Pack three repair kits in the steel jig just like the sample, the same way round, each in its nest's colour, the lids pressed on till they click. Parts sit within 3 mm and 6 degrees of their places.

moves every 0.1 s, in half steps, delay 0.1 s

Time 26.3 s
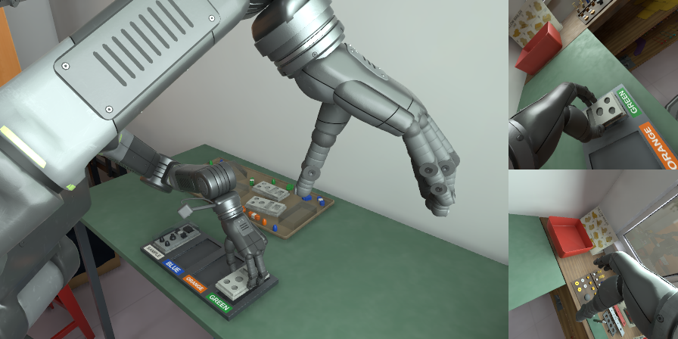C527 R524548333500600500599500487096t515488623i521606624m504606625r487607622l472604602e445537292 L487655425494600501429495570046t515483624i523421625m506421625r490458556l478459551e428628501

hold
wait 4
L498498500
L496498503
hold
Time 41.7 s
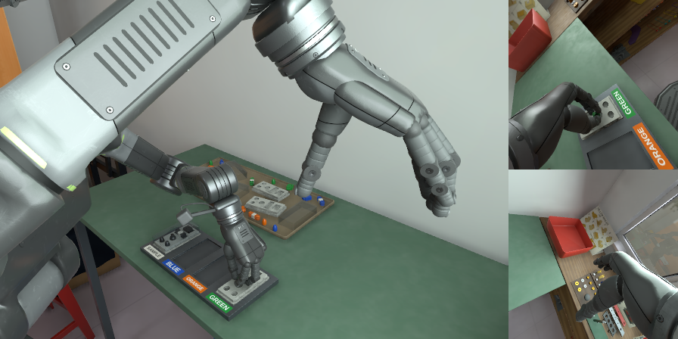C527 R524548333500600500599500487096t515488623i521606624m504606625r487607622l472604602e445537292 L485655423487598514430481568004t515463624i524447625m506442625r490457556l478458551e436627497

L501500496
L500500498495500495500
L496502503485500486500
L491502508478500477500
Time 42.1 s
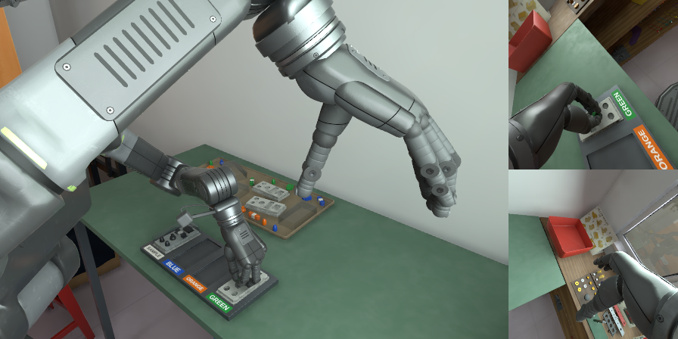C527 R524548332500600500599500487096t515488623i521606624m504606625r487607622l472604602e445537292 L485656422489599512429484569004t515463624i524447625m506442625r490457556l478458551e436628496

L489502508475500474500
L489502508480500479500
hold
hold
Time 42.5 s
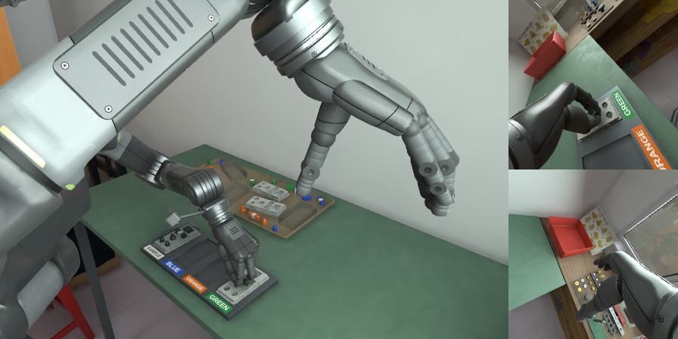C527 R524548333500600500599500487096t515488623i521606624m504606625r487607622l472604602e445537292 L484657423504600497428505570004t515463624i524447625m506442625r490457556l478458551e424627505

hold
hold
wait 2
Lt500495499i500501500m500505498
Lt500501500i500501500m500501500
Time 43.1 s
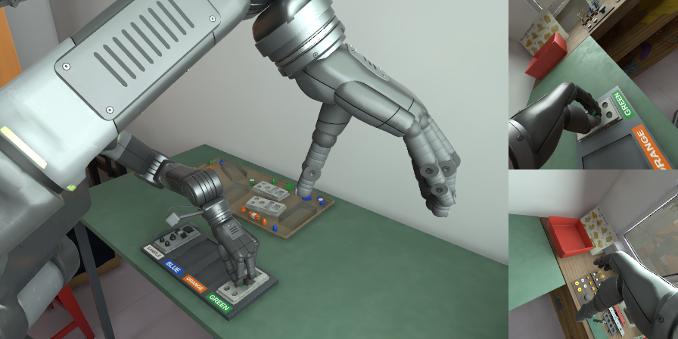C527 R524548333500600500599500487096t515488623i521606624m504606625r487607622l472604602e445537293 L484657423504600497428505570004t515463624i524447625m506442625r490457556l478458551e423626505

Li500499500m500499500
Lt500502500i500498500m500498500
Lt500502500i500497500m500497500
Lt500503500i500497500m500497500
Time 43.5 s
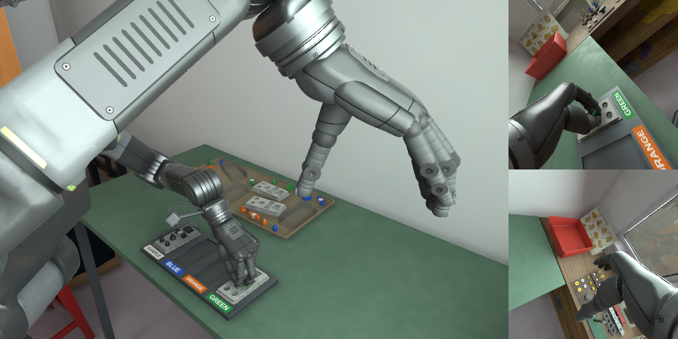C527 R524548333500600500599500487096t515488623i521606624m504606625r487607622l472604602e445537293 L484657423504600497428505570006t515465624i524446625m506440626r490457556l478458551e423626505

Lt500510500i500489500m500492500r500500503l501502502
Lt500517499i500484500m500488499r500501504l501502503
Lt500524499i500481500m500485499r500503505l500502506
Lt501527498i500482500m500483500r500502505
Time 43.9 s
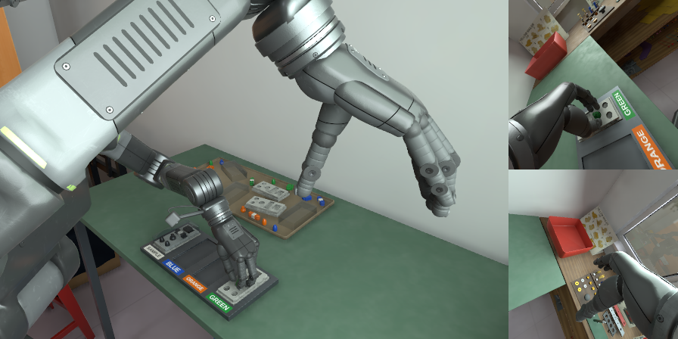C527 R524548333500600500599500487096t515488623i521606624m504606625r487607622l472604602e445537293 L484657423504600497428505570024t515473624i524435625m506432626r490458559l479460553e423626505

L498498500t500516500i500485500m500485500r500500504l500501503
Lt500505501m500492500r500499503l500500502
Lt499498501i500495500m500497500r500500502
Lt500497501l501500502
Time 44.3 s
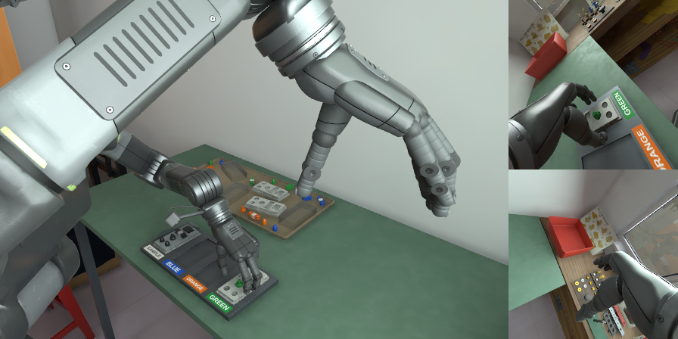C527 R524548333500600500599500487096t515488623i521606624m504606625r487607622l472604602e445537293 L484657423504600497428505570067t515497624i524415625m506414625r490459564l478461558e423626505

Lt500498500r500501501
hold
L498490500
L498478500
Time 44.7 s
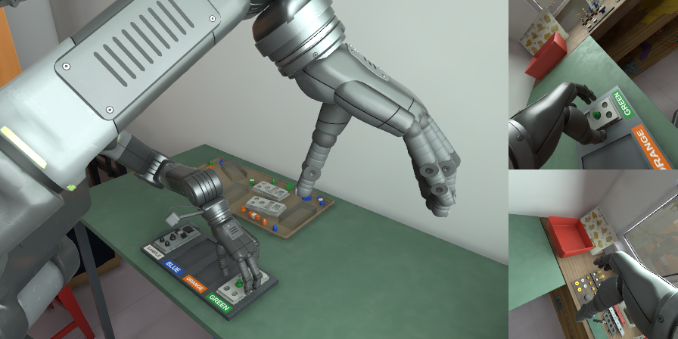C527 R524548333500600500599500487096t515488623i521606624m504606625r487607622l472604602e445537293 L484657423504600497428505570065t515493624i524413625m506413625r490460566l479461560e423626505

L502462514500494500500
L507448541500482500500
L515450577500468500500
L518468606500456500500
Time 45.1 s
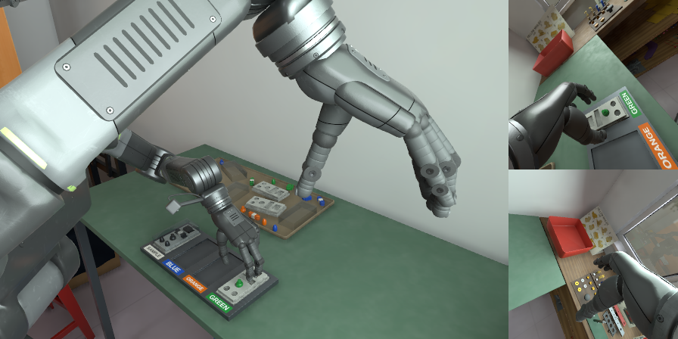C527 R524548332500600500599500487096t515488623i521606624m504606625r487607622l472604602e445537293 L485649428504600497423505564065t515493624i524413625m506413625r490460566l479461560e424624508

L522488626500448502500e442450555
L523496634500446502500e440452549
L525498632502446502500
L527500631502444500500
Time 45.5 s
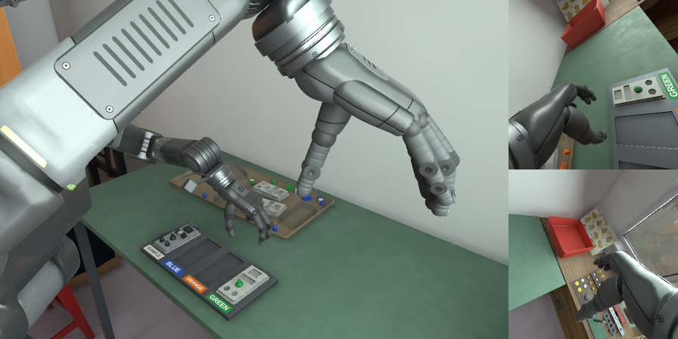C527 R524548333500600500599500487096t515488623i521606624m504606625r487607622l472604602e445537293 L490646453504600498406504533065t515493624i524413625m506413625r490460566l479461560e413614518

L527498631502444500500
L525500634502444502500
L525498634502444502500
L525500632500444502500
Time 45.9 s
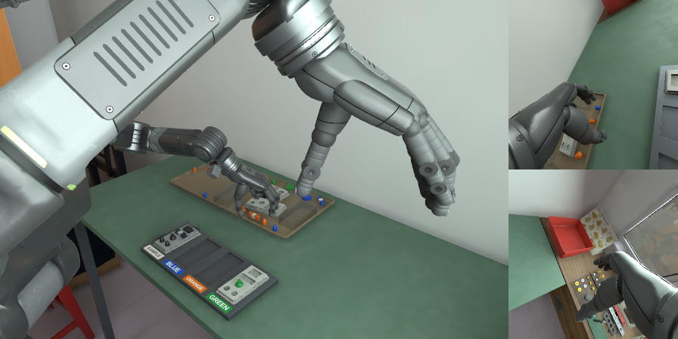C527 R524548333500600500599500487096t515488623i521606624m504606625r487607622l472604602e445537293 L495646480503600500400503495065t515493624i524413625m506413625r490460566l479461560e404608523

L525500634500444502500
L525500634500444502500
L525498634502444502500
L525498634502444502500
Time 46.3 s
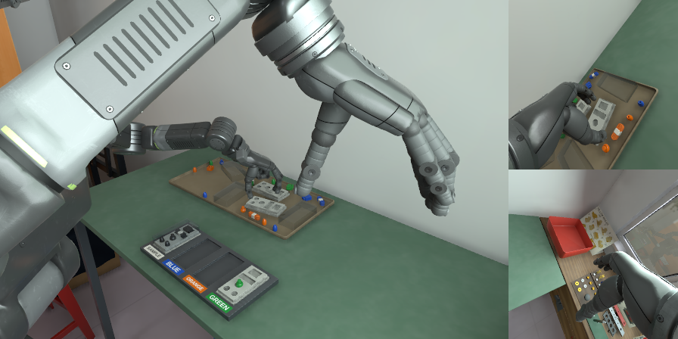C527 R524548333500600500599500487096t515488623i521606624m504606625r487607622l472604602e445537293 L500646507502600500409502458065t515493624i524413625m506413625r490460566l479461560e402610522

L523504622502448500500e528496499
L520514604500456500500
L513524575500468500500
L507532541502482500500
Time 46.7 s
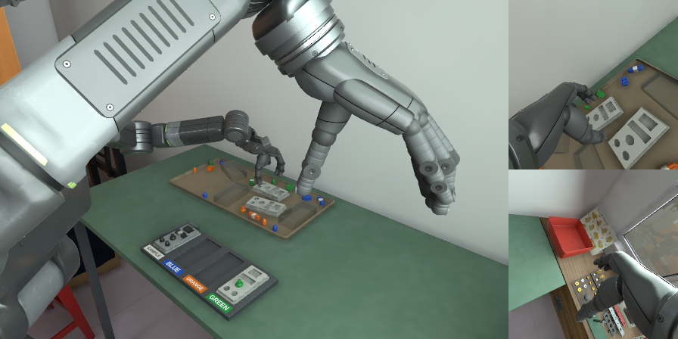C527 R524548333500600500599500487096t515488623i521606624m504606625r487607622l472604602e445537293 L505648530501600501428501431065t515493624i524413625m506413625r490460566l479461560e407609522

L503532516502492500500
L500522502
L498512498
L498504498
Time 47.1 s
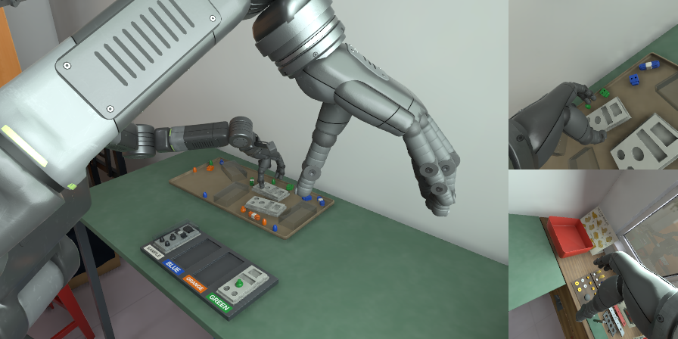C527 R524548333500600500599500487096t515488623i521606624m504606625r487607622l472604602e445537292 L506654534501600501432502427065t515493624i524413625m506413625r490460566l479461560e409611520

hold
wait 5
L499496496
hold
hold
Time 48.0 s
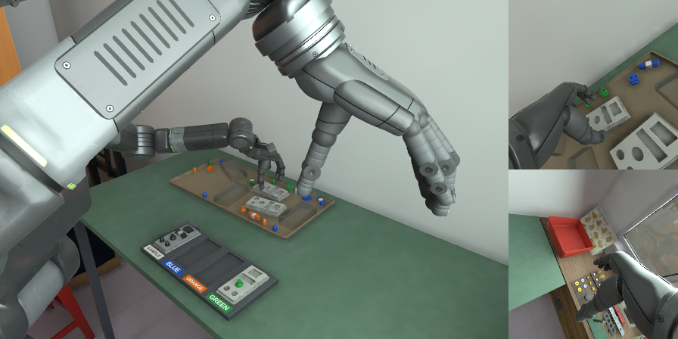C527 R524548333500600500599500487096t515488623i521606624m504606625r487607622l472604602e445537292 L506654534501600501432502427065t515493624i524413625m506413625r490460566l479461560e409612520

hold
L498510498
L498524498
L498530498
L498524500
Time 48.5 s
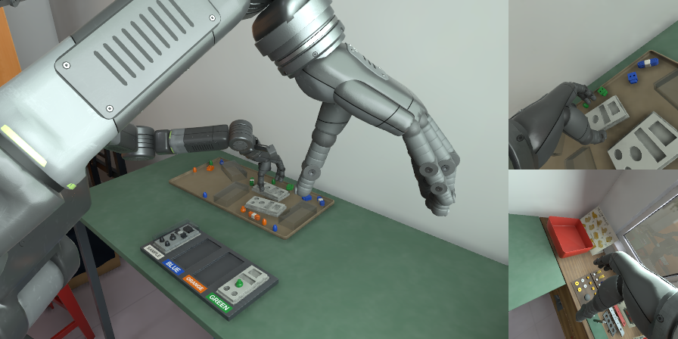C527 R524548333500600500599500487096t515488623i521606624m504606625r487607622l472604602e445537292 L506657534501600501432502427065t515493624i524413625m506413625r490460566l479461560e409613520

L500512498
hold
hold
hold
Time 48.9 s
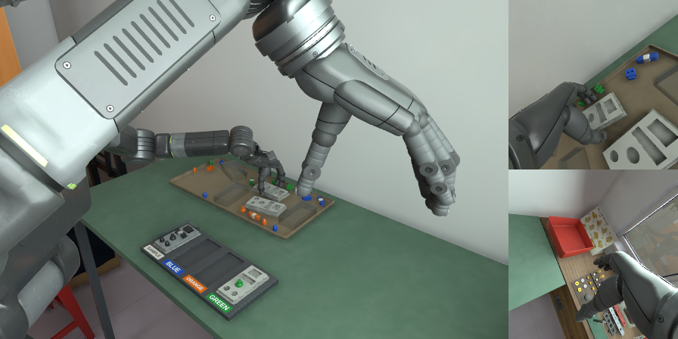C527 R524548333500600500599500487096t515488623i521606624m504606625r487607622l472604602e445537292 L506660534501600501432502427065t515493624i524413625m506413625r490460566l479461560e409614519

Lt500494500i500506500m500506500
Lt500488500i500512500m500511500
Lt500498500i500501500m500501500
Lt500494500i500502500m500502500l500500499
Lt501491499i499504500m500504499r500500497l500500498
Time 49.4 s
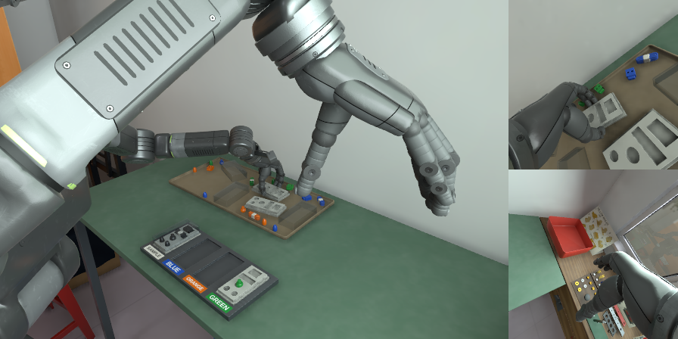C527 R524548333500600500599500487096t515488623i521606624m504606625r487607622l472604602e445537292 L506660534501600501432502427053t515487624i524419625m506419625r490460566l479461560e409614519

Lt501489499m500506499l500500497
Lt501489499i499507500m500506499r500500497
Lt500488499i500507499m500507499r500500497l501500497
L498490500t500487498i500508499m500508499
